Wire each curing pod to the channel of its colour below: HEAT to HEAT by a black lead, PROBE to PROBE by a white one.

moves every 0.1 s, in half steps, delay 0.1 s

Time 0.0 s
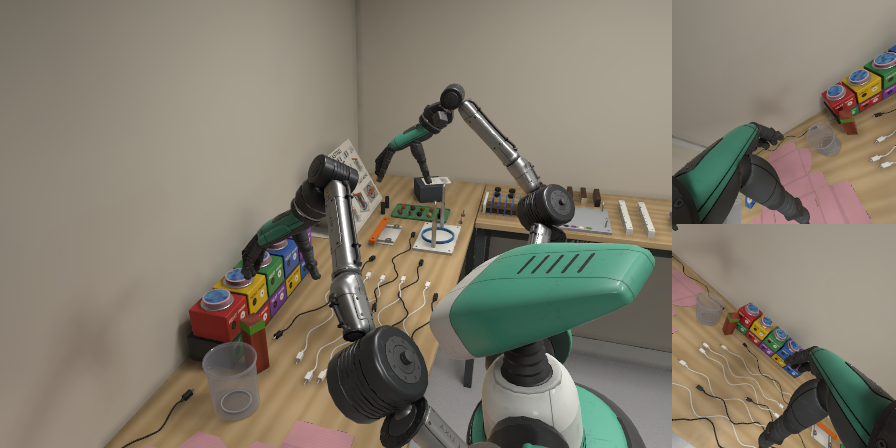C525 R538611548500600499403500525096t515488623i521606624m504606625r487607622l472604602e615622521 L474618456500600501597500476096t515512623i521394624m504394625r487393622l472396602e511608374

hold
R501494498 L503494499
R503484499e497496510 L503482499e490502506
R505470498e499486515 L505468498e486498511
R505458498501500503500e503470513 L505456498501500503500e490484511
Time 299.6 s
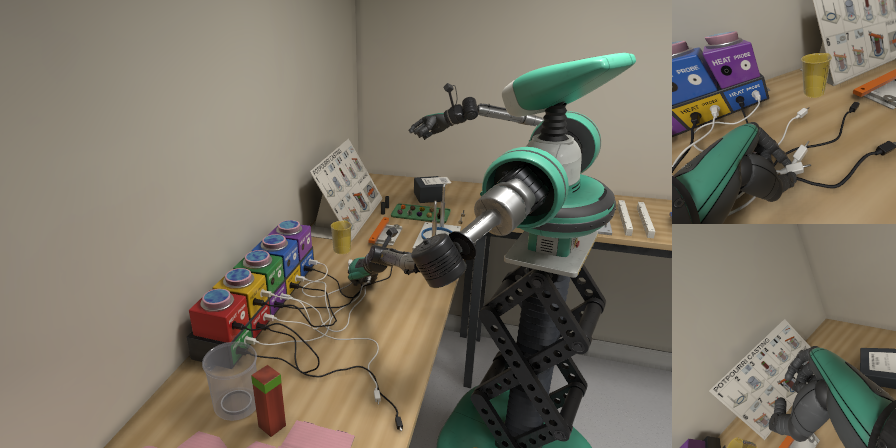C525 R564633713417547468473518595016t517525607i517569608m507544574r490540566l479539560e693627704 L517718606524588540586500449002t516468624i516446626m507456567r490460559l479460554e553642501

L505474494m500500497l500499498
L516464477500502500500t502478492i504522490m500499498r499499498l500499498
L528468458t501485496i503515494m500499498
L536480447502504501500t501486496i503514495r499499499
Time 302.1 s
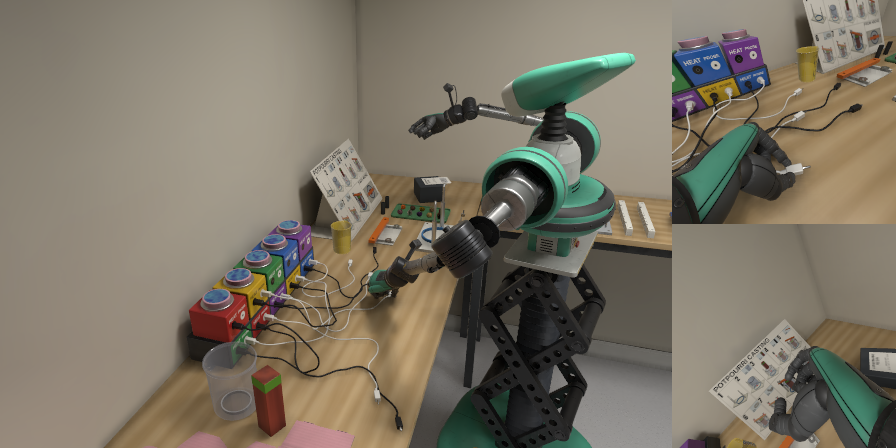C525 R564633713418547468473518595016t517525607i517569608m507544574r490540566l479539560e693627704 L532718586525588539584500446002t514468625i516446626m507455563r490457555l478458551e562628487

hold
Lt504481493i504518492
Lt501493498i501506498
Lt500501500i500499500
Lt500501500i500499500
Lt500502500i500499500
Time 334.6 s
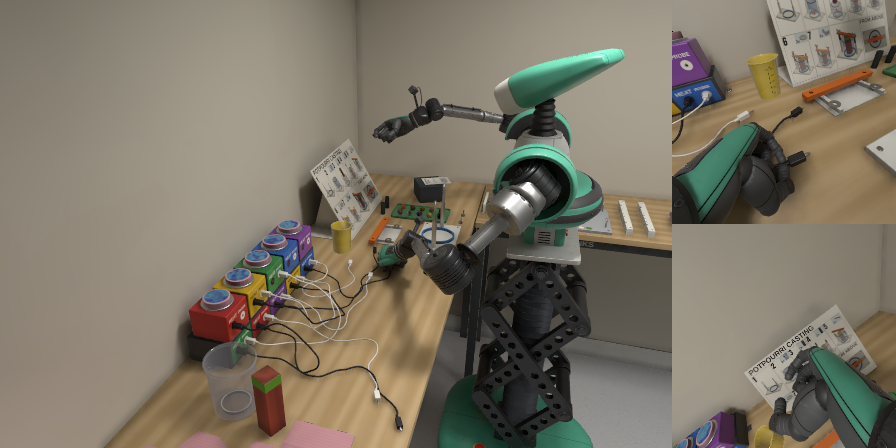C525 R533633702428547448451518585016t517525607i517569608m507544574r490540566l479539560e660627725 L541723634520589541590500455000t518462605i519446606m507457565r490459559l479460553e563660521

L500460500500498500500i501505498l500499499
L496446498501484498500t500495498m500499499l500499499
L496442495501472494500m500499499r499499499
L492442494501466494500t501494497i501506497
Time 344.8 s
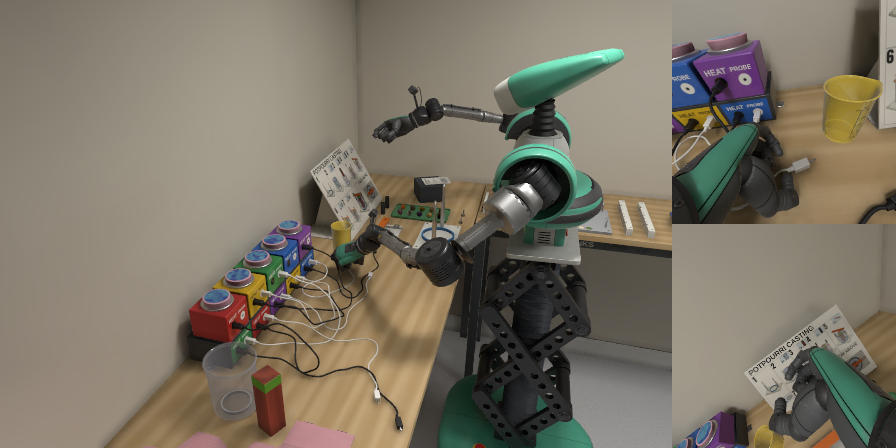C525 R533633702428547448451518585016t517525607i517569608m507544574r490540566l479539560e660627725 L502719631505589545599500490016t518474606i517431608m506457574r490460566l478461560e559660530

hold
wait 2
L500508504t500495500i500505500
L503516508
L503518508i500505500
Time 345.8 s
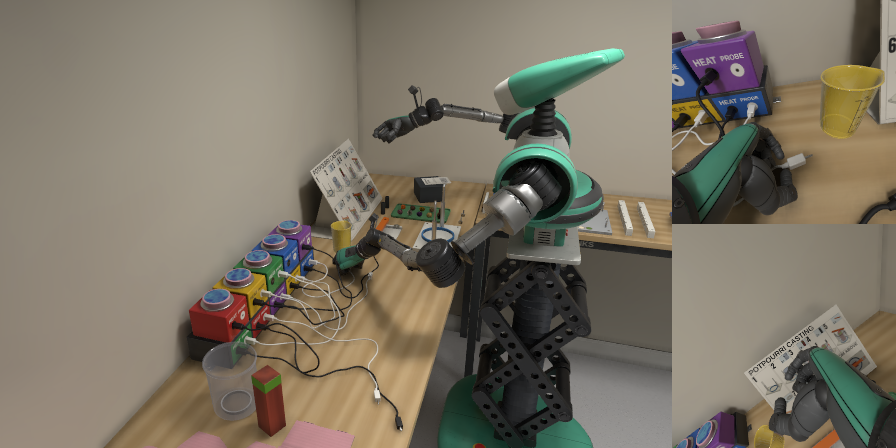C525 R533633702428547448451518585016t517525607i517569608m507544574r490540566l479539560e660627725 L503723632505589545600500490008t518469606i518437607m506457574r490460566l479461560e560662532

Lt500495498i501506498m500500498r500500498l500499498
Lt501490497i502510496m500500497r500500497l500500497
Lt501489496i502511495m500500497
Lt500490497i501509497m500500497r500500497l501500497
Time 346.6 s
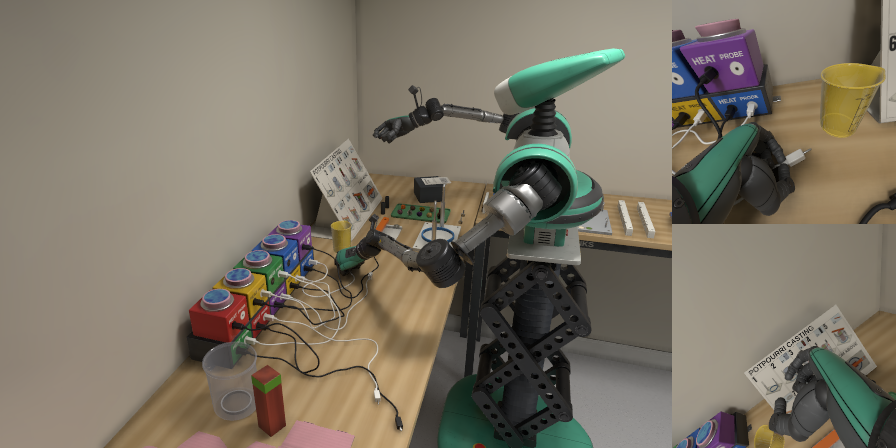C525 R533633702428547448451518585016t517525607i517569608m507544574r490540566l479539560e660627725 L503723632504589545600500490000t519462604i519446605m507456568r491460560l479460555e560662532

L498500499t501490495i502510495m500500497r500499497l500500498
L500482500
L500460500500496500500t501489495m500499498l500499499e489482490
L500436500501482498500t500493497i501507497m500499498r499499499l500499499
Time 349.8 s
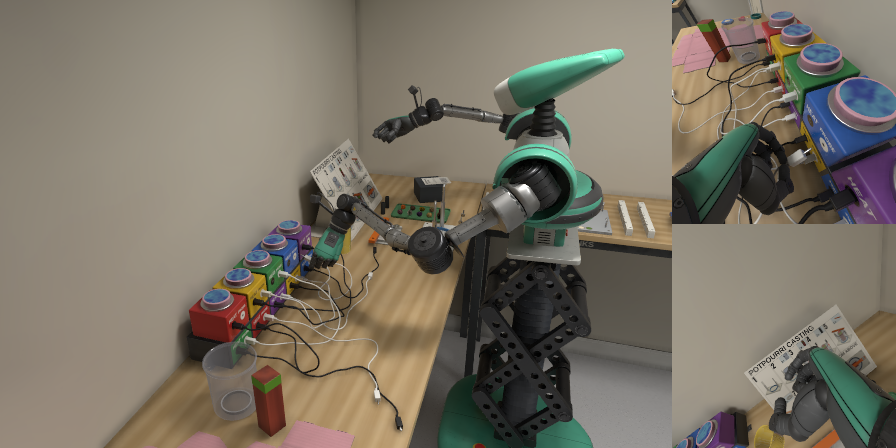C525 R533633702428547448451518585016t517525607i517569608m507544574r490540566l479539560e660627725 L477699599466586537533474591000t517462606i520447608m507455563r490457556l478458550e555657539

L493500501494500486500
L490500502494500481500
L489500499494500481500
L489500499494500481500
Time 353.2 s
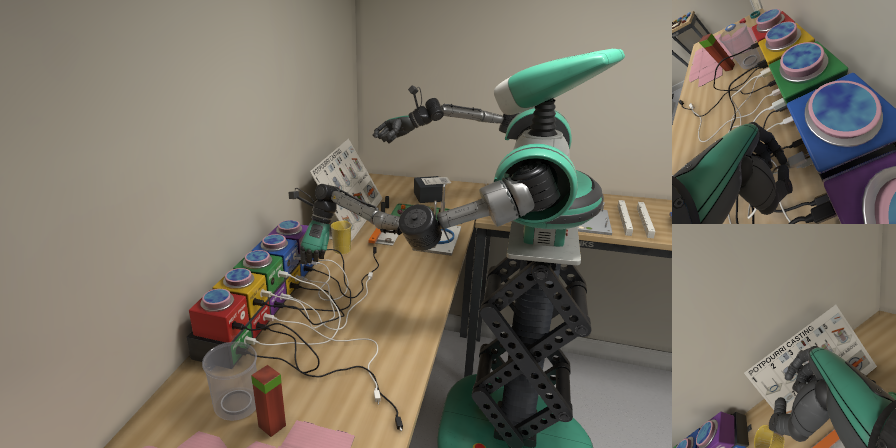C525 R533633702428547448451518585016t517525607i517569608m507544574r490540566l479539560e660627725 L471695600485594530527475593000t516461607i519447609m507455563r490457556l478458550e550648554

Lt503485491i503514490
hold
Lt504485491
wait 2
L493498501
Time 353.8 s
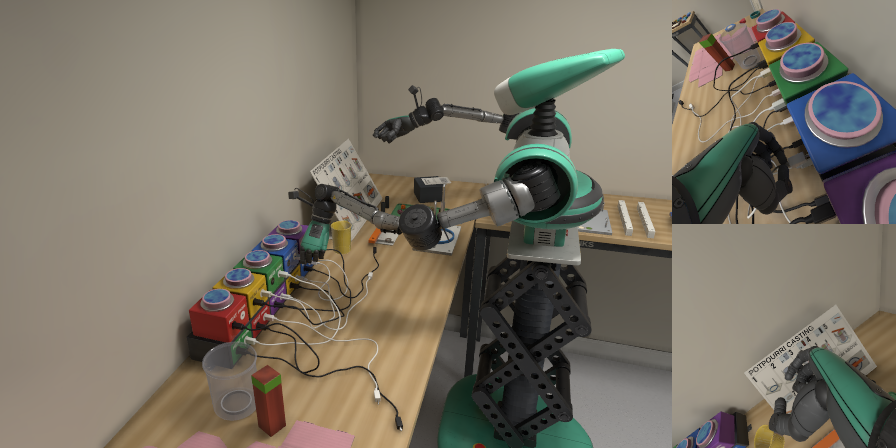C525 R533633702428547448451518585016t517525607i517569608m507544574r490540566l479539560e660627725 L471695600485594530527475593000t516461607i519446609m507455563r490457556l478458550e550648554

L487496503
L486496506
L485496508
L482498509
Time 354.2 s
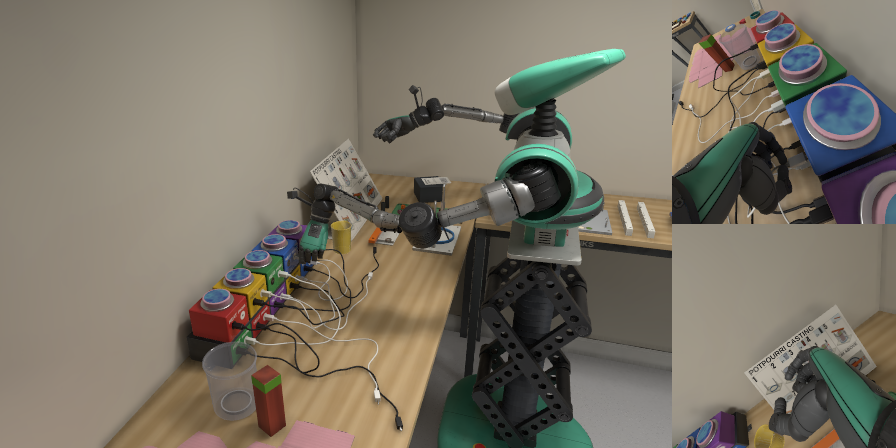C525 R533633702428546448451518585016t517525607i517569608m507544574r490540566l479539560e660627725 L470695600485594530527475593000t515461607i519446609m507455563r490457556l478458550e550647556

L483498507
hold
L487500507
hold
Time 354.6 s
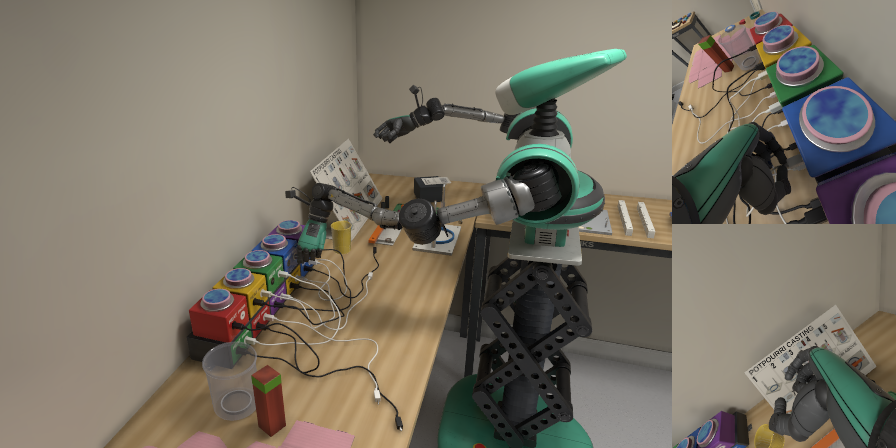C525 R534632702428546448451518585016t517525607i517569608m507544574r490540566l479539560e660627725 L469695601485594530527475593000t514461607i519446609m507455563r490457556l478458550e550646558

hold
hold
L500502500
L510502494
L507502495t505491494i502509493m500501503r500501502l500501501
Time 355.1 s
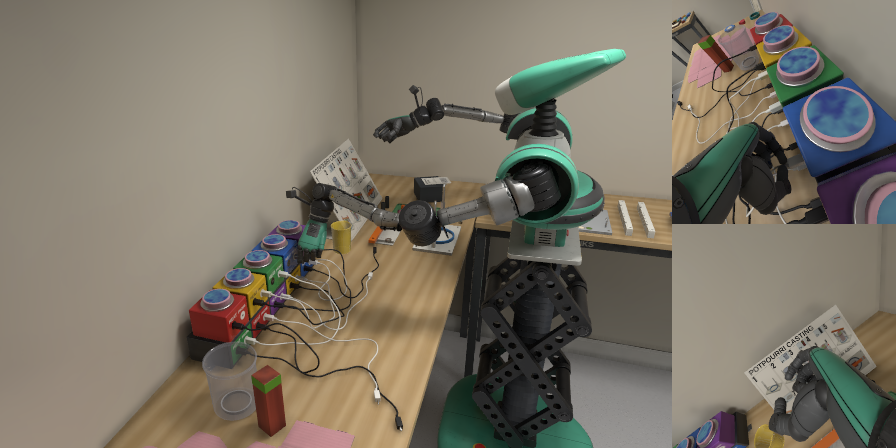C525 R533633702428547448451518585016t517525607i517569608m507544574r490540566l479539560e660627725 L469695601484594530527475593000t515461607i519446609m507455563r490457556l478458550e550646557

Lt503495497i501503497m500502507r500503506l501501503
L505490494t502506501i499493499m500500508r500503509l501502507
L509478491t501510500i498488499m500501508l500501505e497494479
L518468487501510503500t500512501i497488500l500501503
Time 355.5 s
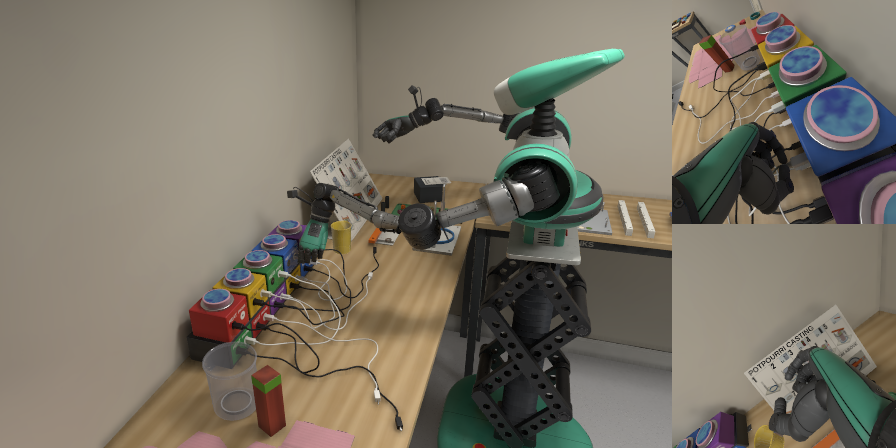C525 R533633702428547448451518585016t517525607i517569608m507544574r490540566l479539560e660627725 L470694600484594530527475593000t518463607i519443608m507456570r490460563l479460555e550647554

L524464483502520505500t500506499i498494500r500500502l500500502
L537468485502528505500i499499500
L543474490503532508500t500502499i500498500l500500502
L548484498503536508500
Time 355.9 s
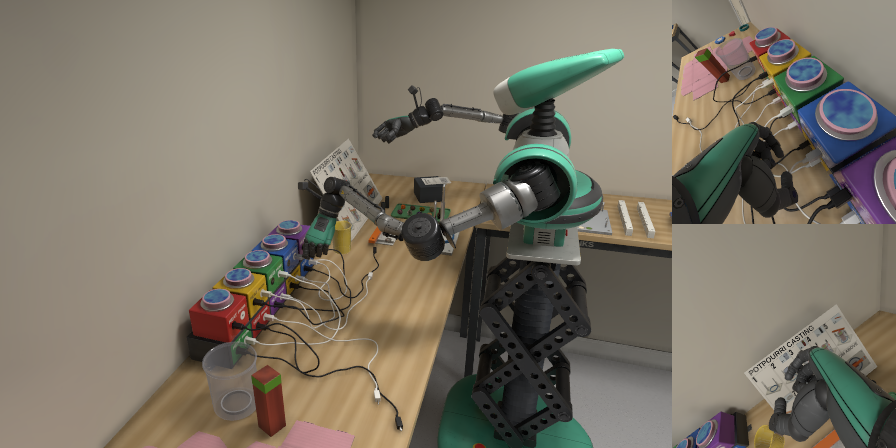C525 R533633702428547448451518585016t517525607i517569608m507544574r490540566l479539560e660627725 L477687597485593533543475587011t517472606i517434608m507457574r490460566l478460558e551649542

L550494503503536508500
L550504508503536508500i500499500l501500501
L549512509503534508500
L547516513501534507500e519504454
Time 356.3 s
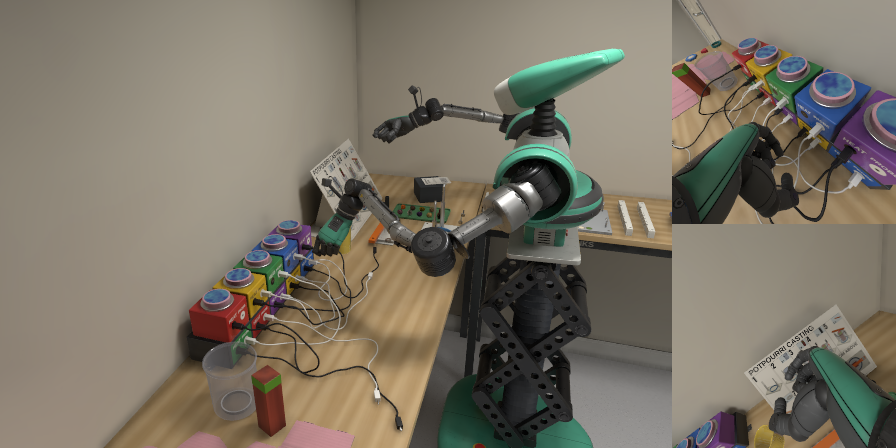C525 R533633702428547448451518585016t517525607i517569608m507544574r490540566l479539560e660627725 L488686598489592538566478572014t517474606i517432608m507457574r490460566l479461559e555652529

L546518515501536507500
L546520515503536508500
L545522514503536508500
L545522514503534508500
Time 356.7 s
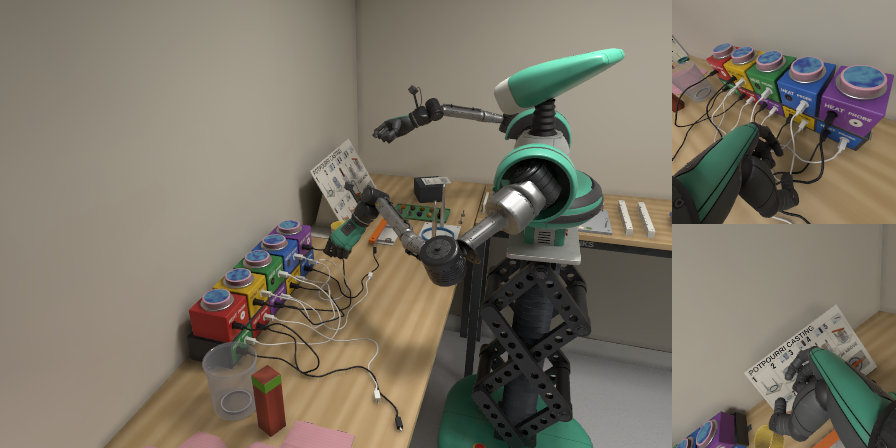C525 R533633702428547448451518585016t517525607i517569608m507544574r490540566l479539560e660627725 L498691602493591541583482552015t517474606i517432608m507457574r490460566l479461560e559653520

L545524514503534508500
L543526513503536508500
L540528514503536508500
L538530513503534508500
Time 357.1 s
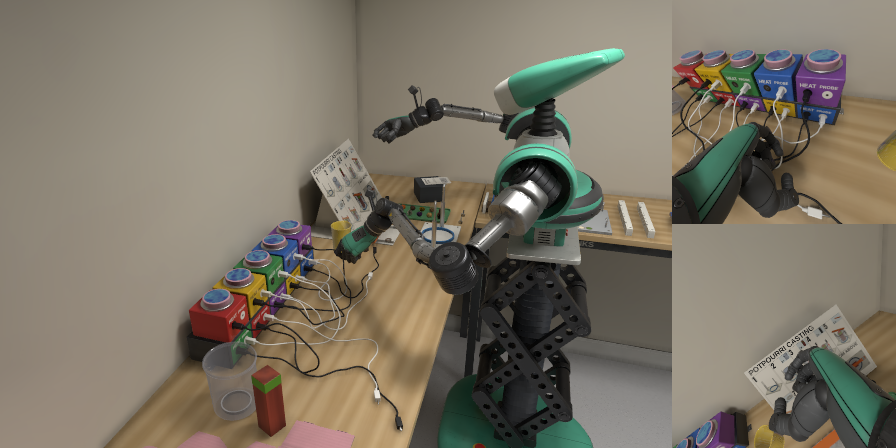C525 R533633702428547448451518585016t517525607i517569608m507544574r490540566l479539560e660627725 L507696605499590543595487528015t517474606i517432608m507457574r490460566l479461560e564654512

L537534512503534508500
L531538509503536508500
L525544508503536508500e513496480
L521548506504534509500e510496485
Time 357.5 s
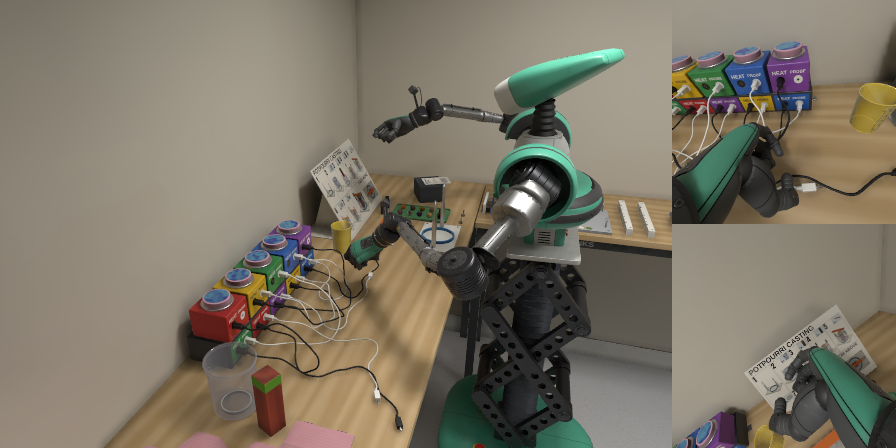C525 R533633702428547448451518585016t517525607i517569608m507544574r490540566l479539560e660627725 L515704608505590544600493502015t517474606i517432608m507457574r490460566l479461560e568655507

L513548505504532509500
L510548503501528507500
L504548502502520505500
L502538501501510503500
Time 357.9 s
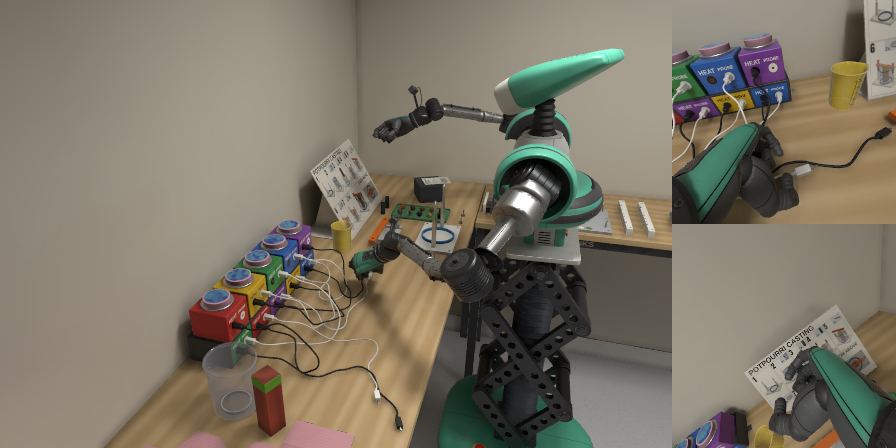C525 R533633702428547448451518585016t517525607i517569608m507544574r490540566l479539560e660627725 L518715609510589544598499480015t517474606i517432608m507457574r490460566l479461560e570655505

L500526500
L500512500500500500500
hold
hold
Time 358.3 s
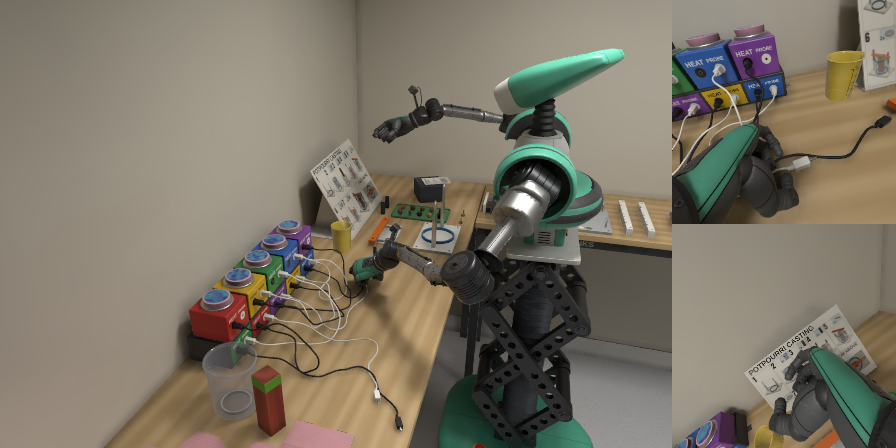C525 R533633702428547448451518585016t517525607i517569608m507544574r490540566l479539560e660627725 L518720609510589544597500477015t517474606i517432608m507457574r490460566l479461560e571657506

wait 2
L503506504t500495500i500505500
L503512508
L503514508
L502512505t500499499i500502498l500500499
L501510503t500502500i500501500l500501500
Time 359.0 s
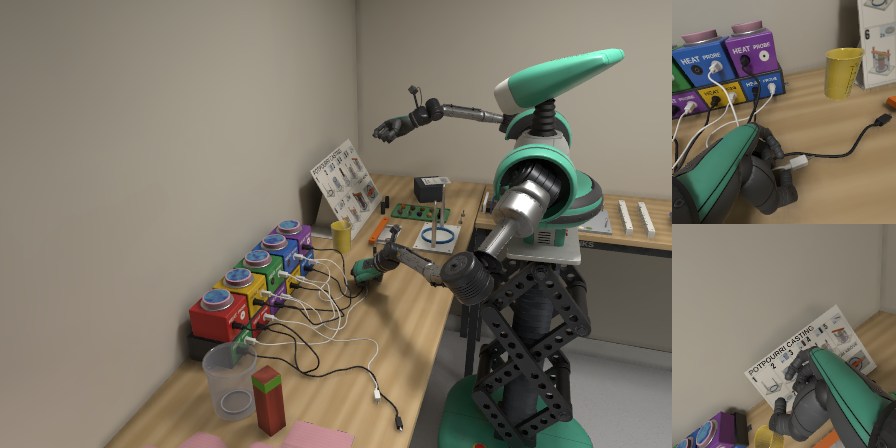C525 R533633702428547448451518585016t517525607i517569608m507544574r490540566l479539560e660627725 L518722610510589544597500477008t517470606i518436608m507457574r490460566l479461560e571658507

L501510503t500501500i500502500
L504512502t500496498i501506498m500500498r500500498l500500498
L504512502t500499500i500500501m499500501r499500500l500499500
Lt500496499i500503500m500500499r500500499l500499499
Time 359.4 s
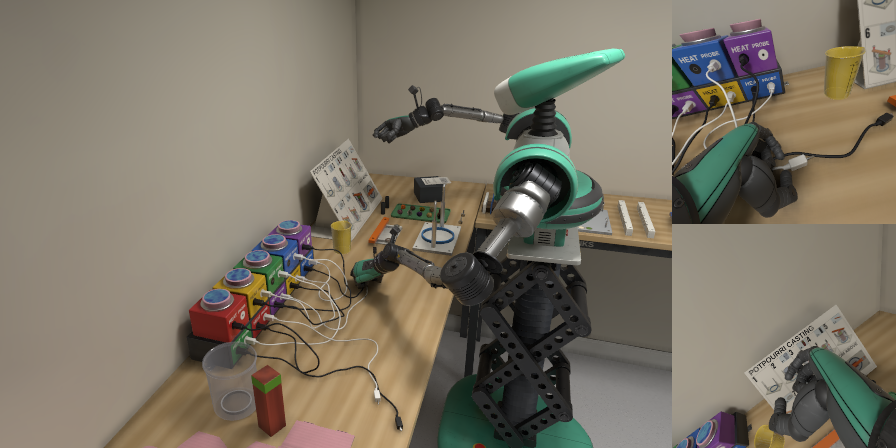C525 R533633702428547448451518585016t517525607i517569608m507544574r490540566l479539560e660627725 L517723610509589544597501477007t517469606i518439606m507457573r490460566l479461559e571659508

L504510500t500500502i499497503m500499502r500500501l500500501
Lt500497501
Lt500497501
Lt500496500
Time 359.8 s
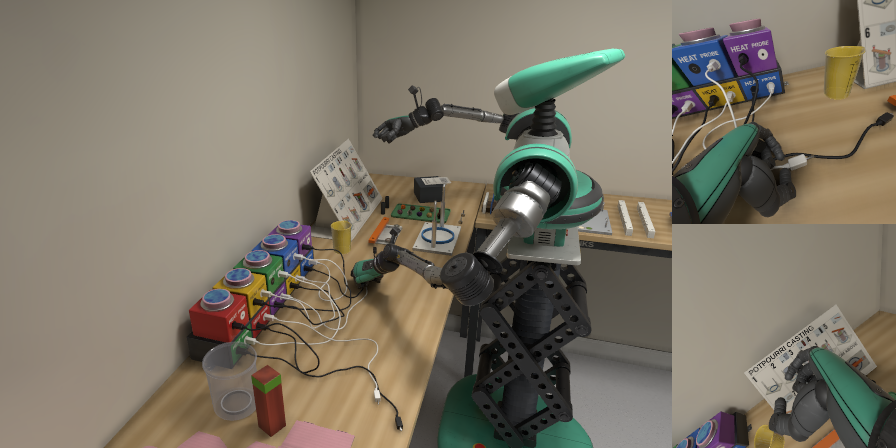C525 R533633702428547448451518585016t517525607i517569608m507544574r490540566l479539560e660627725 L517723610509589544597501477004t517467606i518440605m507456574r490460566l479461559e571659508

Li499497503
Lt500497500
hold
hold
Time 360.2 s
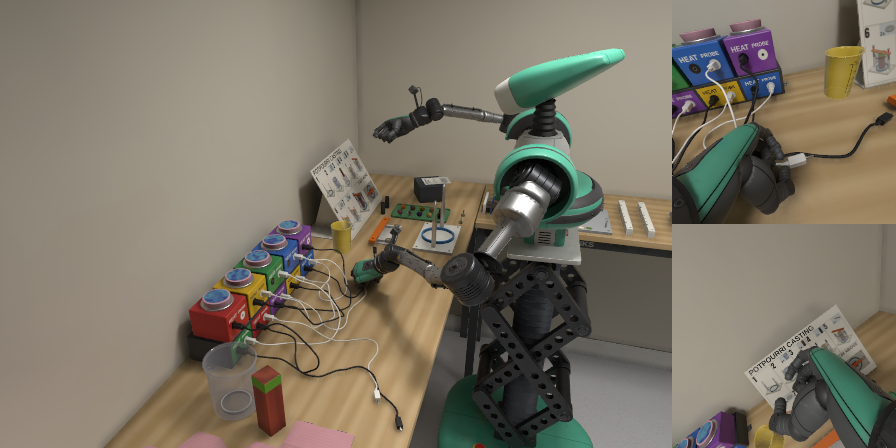C525 R533633702428547448451518585016t517525607i517569608m507544574r490540566l479539560e660627725 L518723610509589544597501477000t518463606i518439605m507456575r490460566l479461559e571659508

Lt500499500
Lt500499500
Lt500499500
Lt500497500
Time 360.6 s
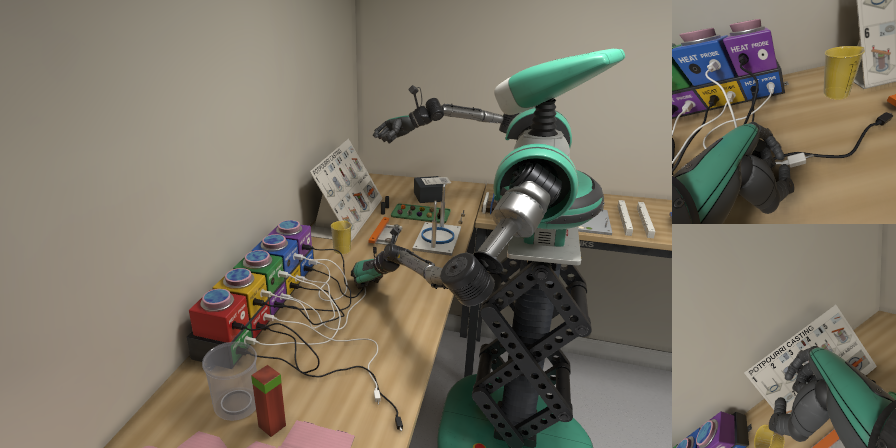C525 R533633702428547448451518585016t517525607i517569608m507544574r490540566l479539560e660627725 L518723610509589544597501477000t518462607i518439605m507456575r490460566l479461559e571659508

hold
Lt500497500
Lt500497500
Lt500497500
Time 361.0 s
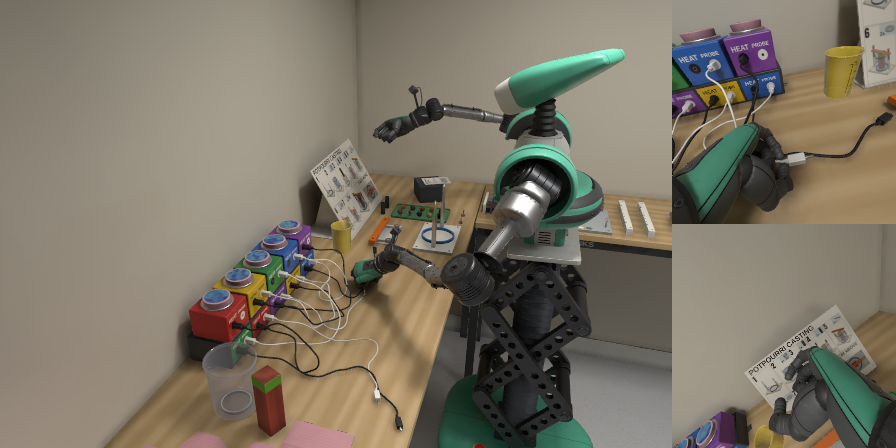C525 R533633702428547448451518585016t517525607i517569608m507544574r490540566l479539560e660627725 L518723610509589544597501477000t518459607i518439605m507456575r490460566l479461559e571659508

Lt500499498i500500501m500500499
Lt501494495i501505499m500500497r500499498l500500498
Lt502490492i502509497r500500497l501500497
Lt502489493i502510497m500500497
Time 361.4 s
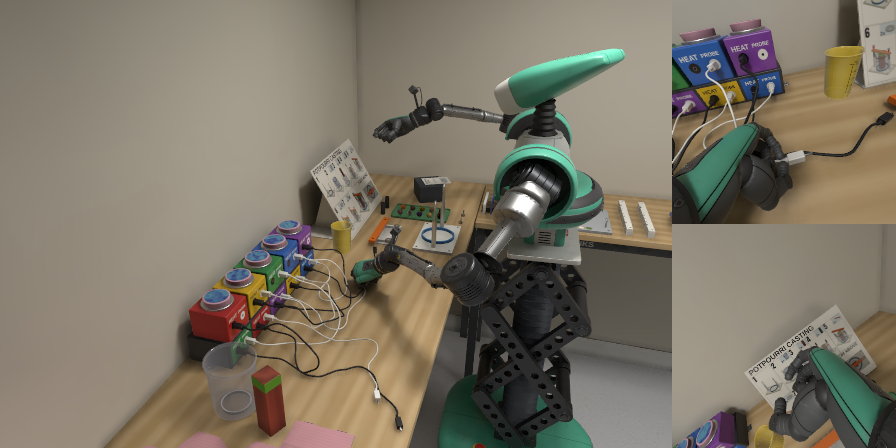C525 R533633702428547448451518585016t517525607i517569608m507544574r490540566l479539560e660627725 L517723610509589544597501477000t518457605i519439605m507456573r490460565l478461558e571659508

Li501509498m500500497r500500497l501499497
Lm500500497r500500497
Lm500500497l500500498
Li501509497m500500497r500500497l500500498
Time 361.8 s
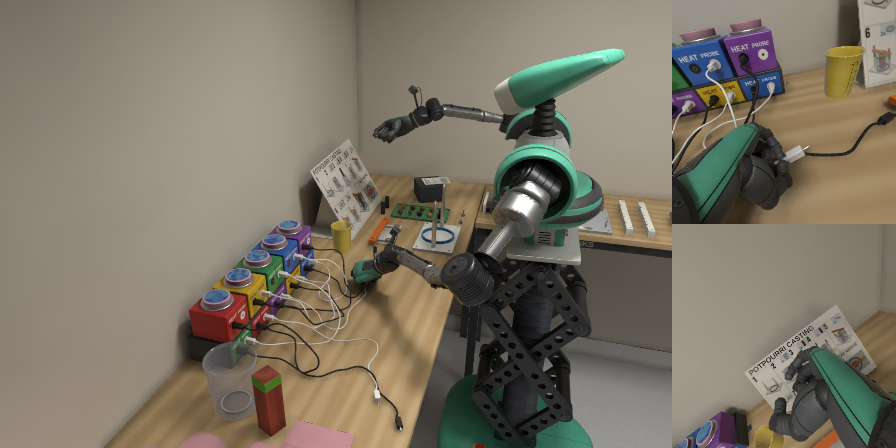C525 R533633702428547448451518585016t517525607i517569608m507544574r490540566l479539560e660627725 L517723610509589544597501477000t518455604i519440605m507456569r490460561l479460555e571659508

L500500500500500500500m500500497l500500498
hold
Lm500500497r500499498l500499498
hold
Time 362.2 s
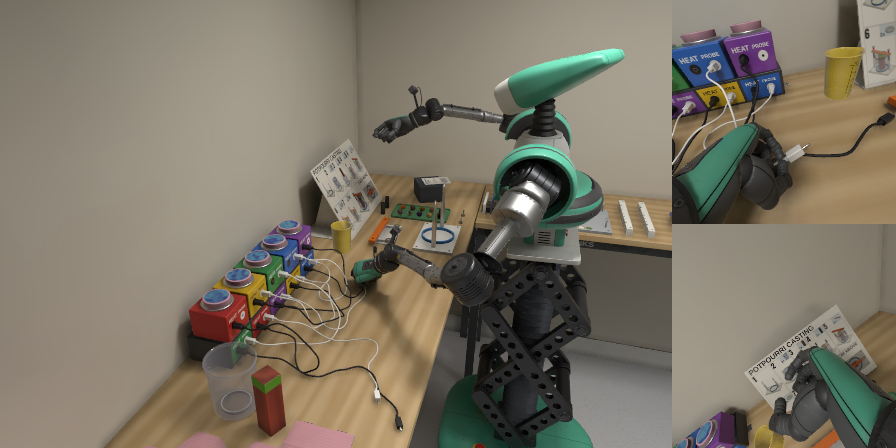C525 R533633702428547448451518585016t517525607i517569608m507544574r490540566l479539560e660627725 L517722610509589544597501477000t518455605i518440606m507456566r490460559l479460553e571659508

L500500500500500500500
Lt501490494i502510496m500499498r499499499l500499499
hold
hold
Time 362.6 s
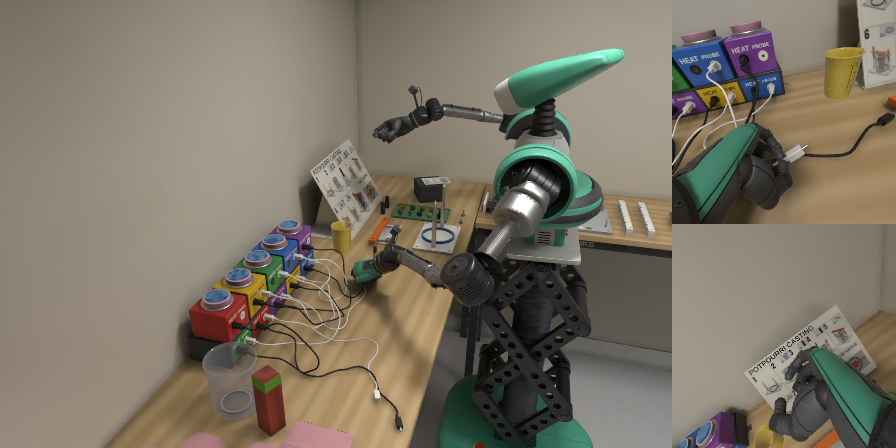C525 R533633702428547448451518585016t517525607i517569608m507544574r490540566l479539560e660627725 L517722610509589544597502477000t518455605i519440606m507455563r490459557l478459551e571659508

L500500500t501489493r500498499
hold
hold
hold
Li501511495
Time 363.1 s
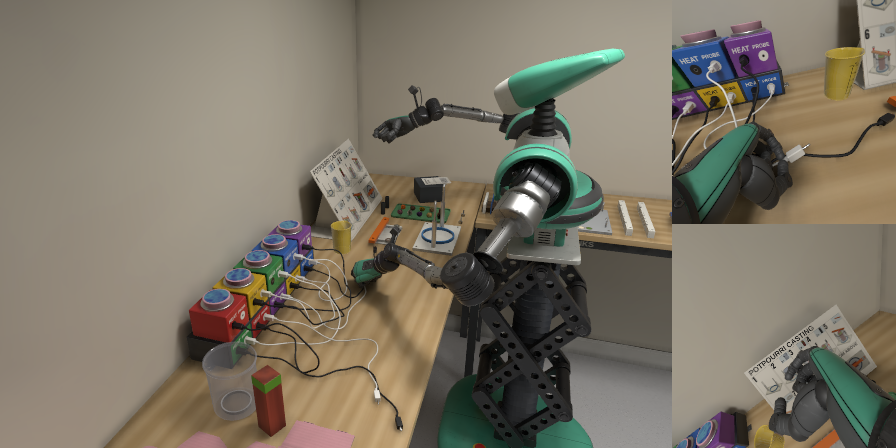C525 R533633702428547448451518585016t517525607i517569608m507544574r490540566l479539560e660627725 L517722610509589544597502477000t518455605i519440607m507455562r490457556l478458551e571659508

Lt501494495i501508496m500501503r500501502l500501501
Lt500504500i501502499m500501506r500504504l500501503
Lt499512502i499497501m500502508r500502508l501503506
Lt499513503i499496501m500501508r500501505l501501505
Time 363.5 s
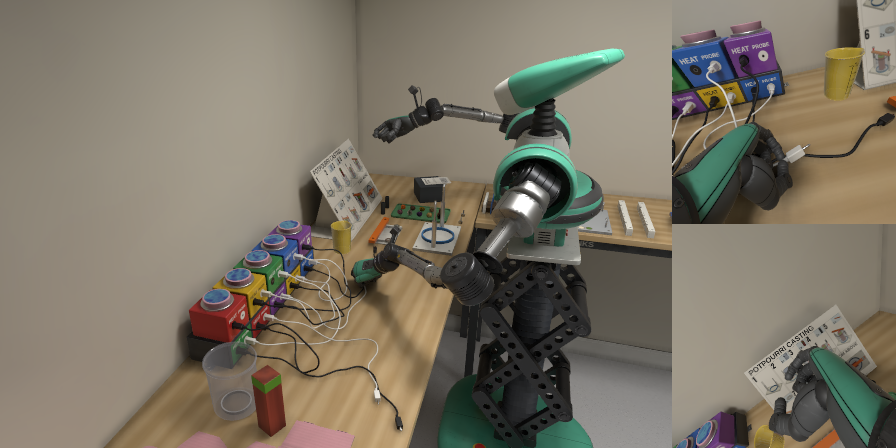C525 R533633702428547448451518585016t517525607i517569608m507544574r490540566l479539560e660627725 L517722610509589544597502477000t518457605i518441606m507456565r490458558l478459552e571659508

Lt500511502i499495502m500500506r500500503
Lt500504500r500500502l500500502
Li499496502r500500502
Lt500502499i499494501r500500502l500500502
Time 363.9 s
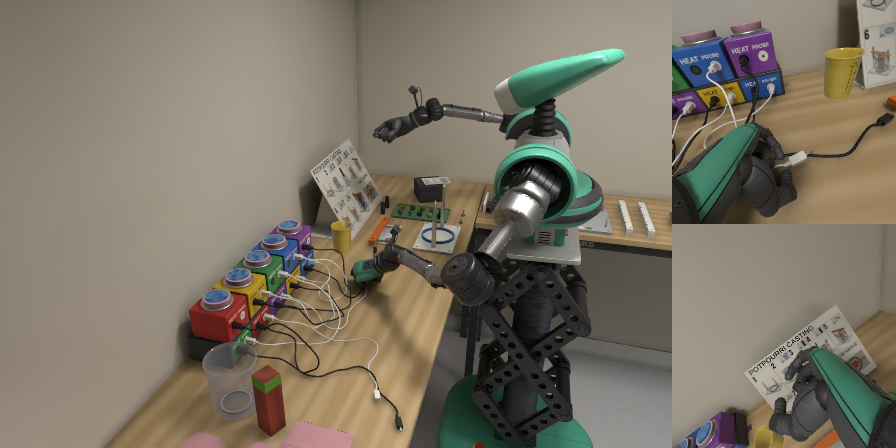C525 R533633702428547448451518585016t517525607i517569608m507544574r490540566l479539560e660627725 L517722610509589544597502477007t518470607i518438607m507457573r490460563l479460557e571659508

L502498501492500498500t499506500i498490501r500500502
L503494499482500500500i498490501
L504492497481500502500t500503500l501500501
L504490493483500503500i500499500
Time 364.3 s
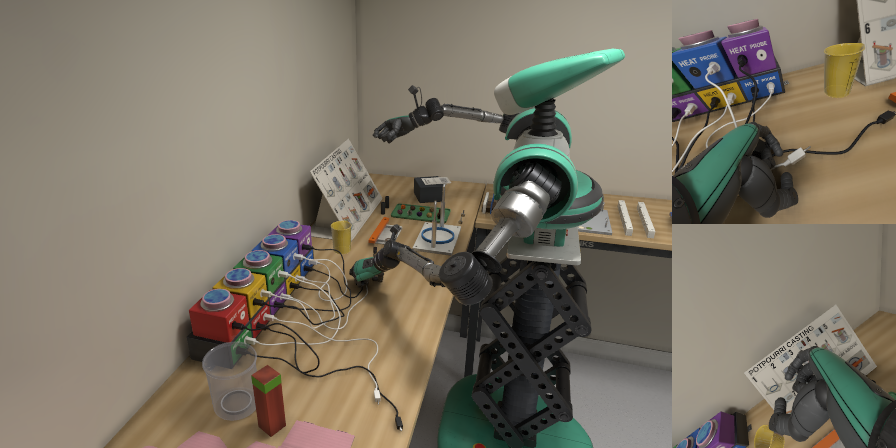C525 R533633702428547448451518585016t517525607i517569608m507544574r490540566l479539560e660627725 L518722610509592539597500477016t517474607i517430608m507456574r490460566l478460559e570659509

L501492494i500503500
Li501504500
hold
hold
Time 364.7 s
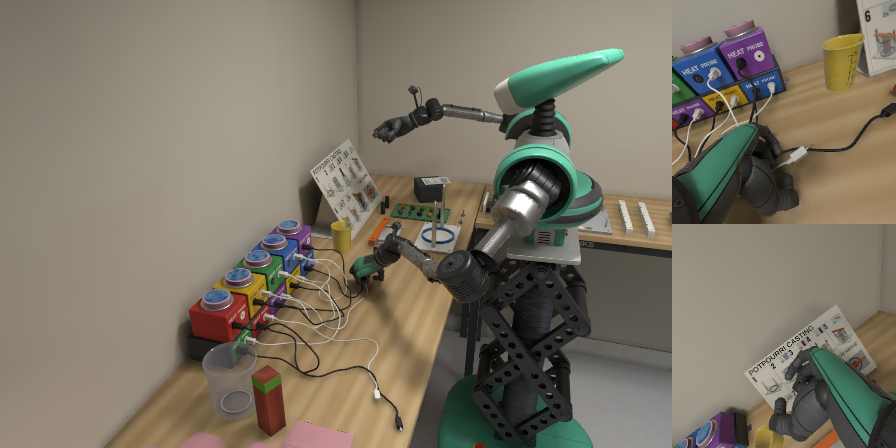C525 R533633702428547448451518585016t517525607i517569608m507544574r490540566l479539560e660627725 L518721609508595532597499477016t517475606i517430608m507456574r490460566l479461560e569658509

hold
hold
hold
L502500501
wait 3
L498506504500494500500t500497500i500506500
L496512507500488500500
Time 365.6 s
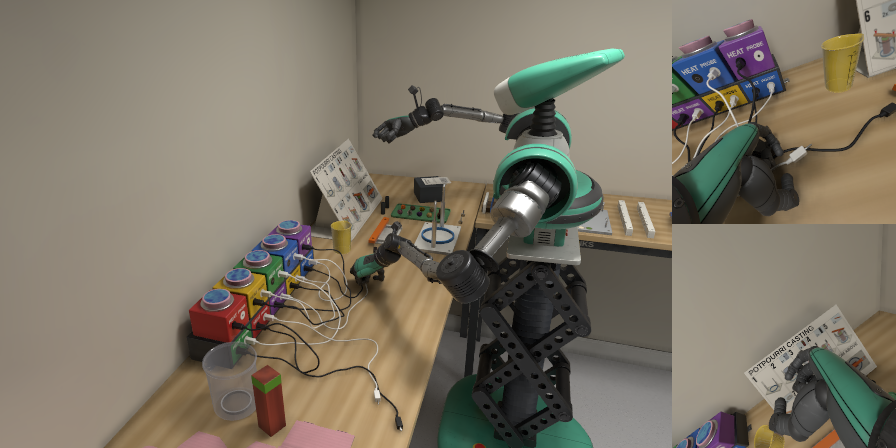C525 R533633702428547448451518585016t517525607i517569608m507544574r490540566l479539560e660627725 L518721609508595532597499477016t517474606i517431608m507456574r490460566l479461560e569658510

L495512509500486500500t500497500
L496512507500484500500t500497500
L497512505500484500500
L500514504498486499500t500501499i500501500
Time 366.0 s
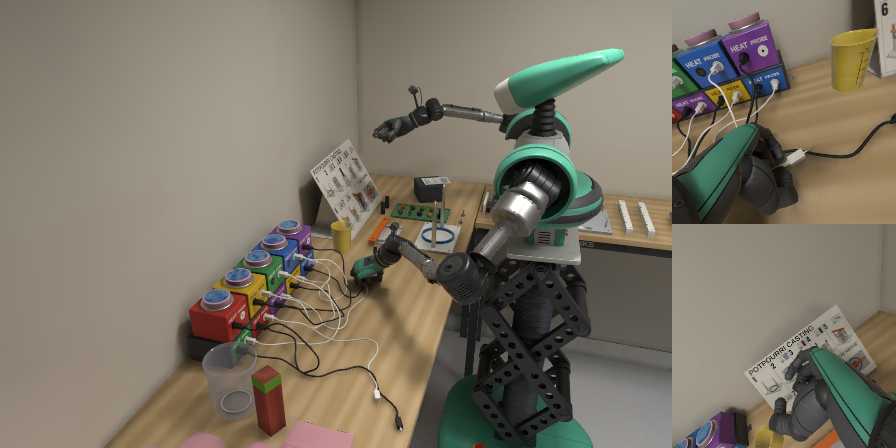C525 R533633702428547448451518585016t517525607i517569608m507544574r490540566l479539560e660627725 L517723610505594533599499487009t518471607i518438607m507456574r490460566l479461560e569661513

L501516503498492499500t500498498i501505499m500500498r500500498l500500498
L502518501t500495498i501507498m500500497r500500497
Lt501490497i502509497m500500497r500500497l500500497
Lt501490497i502510496m500500497r500500497
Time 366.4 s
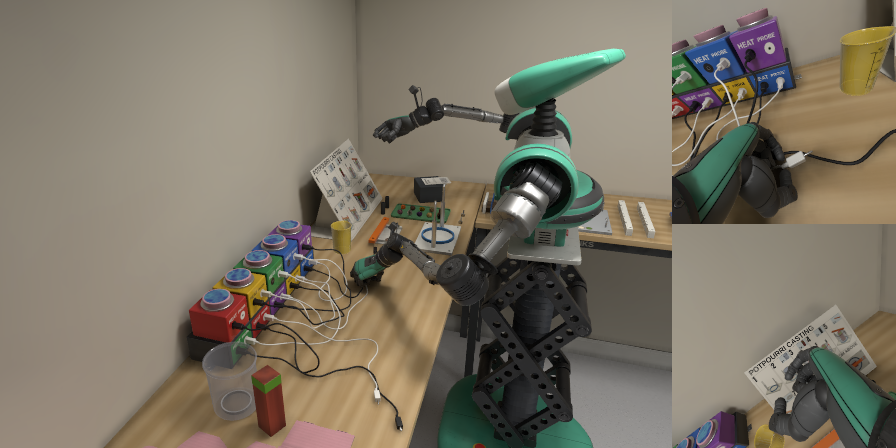C525 R533633702428547448451518585016t517525607i517569608m507544574r490540566l479539560e660627725 L516724611502594533600500494004t518468604i519442605m507456572r490460565l479461558e570663514

Lt501491497i501509497m500500497r500500497l501499498
Lt500492498m500500497r500500497l501499498
Li501508498m500500497r500500497l501499498
Lt501491497i502509497m500500497l500500498
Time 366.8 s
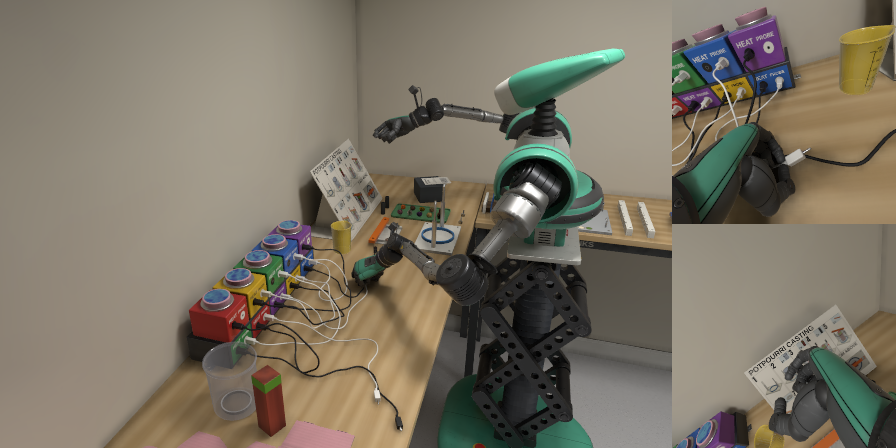C525 R533633702428547448451518585016t517525607i517569608m507544574r490540566l479539560e660627725 L517724611502594533600500494000t518463603i519447604m507456568r490460561l479460555e570663514

Lm500500497r500499497l500500498
Lt501490496i502510496m500500497l500500498
L503510499
L503494499m500499498r500499498l500499498
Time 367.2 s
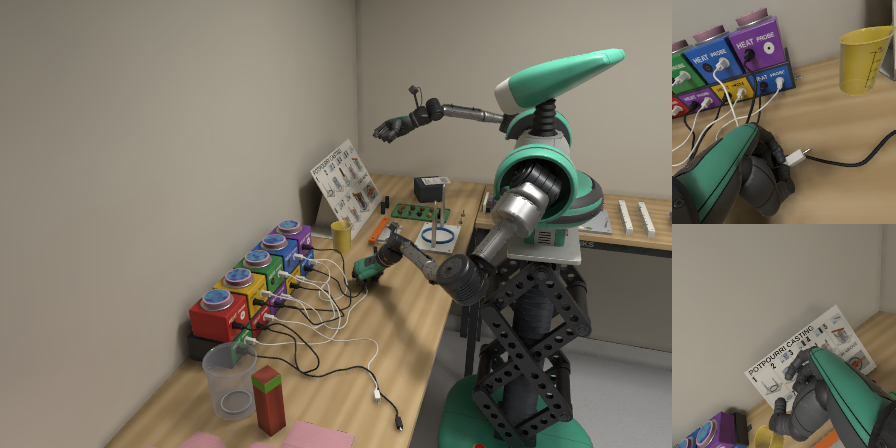C525 R533633702428547448451518585016t517525607i517569608m507544574r490540566l479539560e660627725 L516724611502594533600500494000t519463604i519447605m507456565r490459558l479459553e570663514

L504472500499496497500
L503448499503484499500t501489494i502511494r499499499e492488498
L501432498504470500500t500492496i501508496r499499499
L501428498504464500500t500493497i501507497
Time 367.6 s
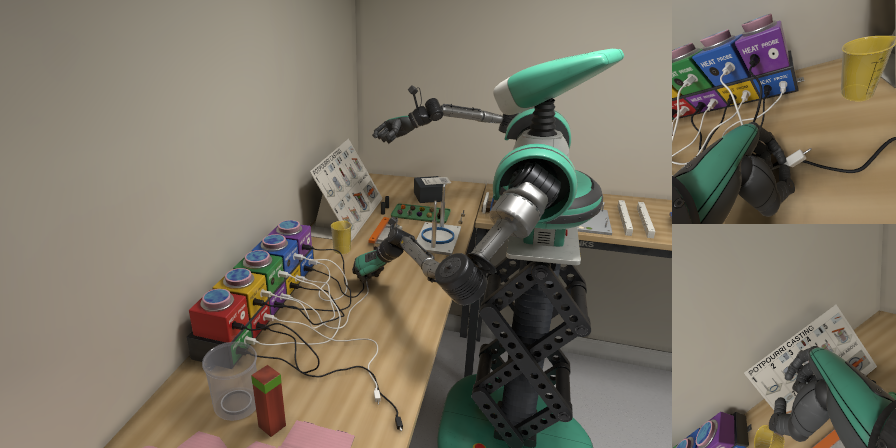C525 R533633702428547448451518585016t517525607i517569608m507544574r490540566l479539560e660627725 L517718611501594533600499499000t518463605i519448606m507455563r490458556l478458551e569662514

L503430499504464500500t501492496i500508496
L502430501505464498500t501490495i498508495r500499500
L499430502505464498500i502509495
L494430504503464499500t502489494i502510494m500500501e479498537
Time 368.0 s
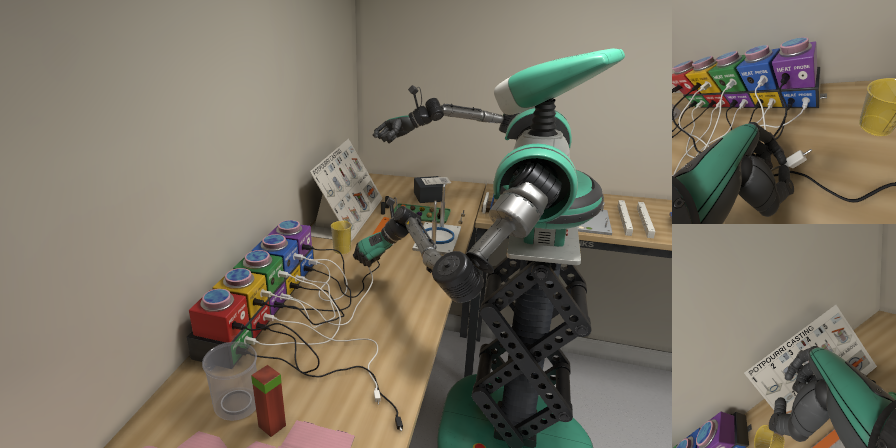C525 R533633702428547448451518585016t517525607i517569608m507544574r490540566l479539560e660627725 L517703611492593536597498526000t517463606i519448607m507455563r490458556l478458551e567663517

L490432506503464499500t502488494l500500501e476496544
L481436511504464500500i502511493e474498552
L470444514505464498500t502487493i503512492
L456458520505464498500t502488494i502511493
